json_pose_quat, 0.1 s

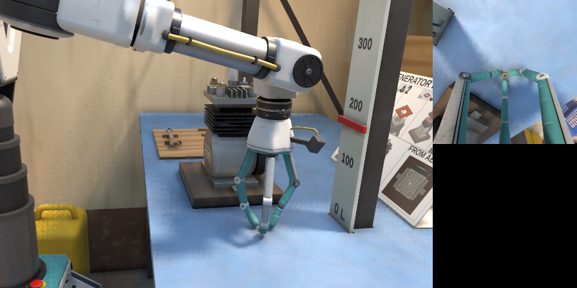R 623 -410 776, 0 0 -100, -95 -31 0, 19, tips 0 -15 199, 13 8 199, -14 8 199. Camera 443 -1052 1121, 13 95 -29, 99 -12 5
{"arm": {"position": [0.623, -0.410, 0.776], "rotation": [0.000, -0.808, 0.589, -0.001], "gripper": 0.019, "thumb": [0.000, -0.015, 0.199], "index": [0.013, 0.008, 0.199], "middle": [-0.014, 0.008, 0.199]}}

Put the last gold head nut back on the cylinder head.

{"arm": {"position": [0.623, -0.410, 0.774]}}
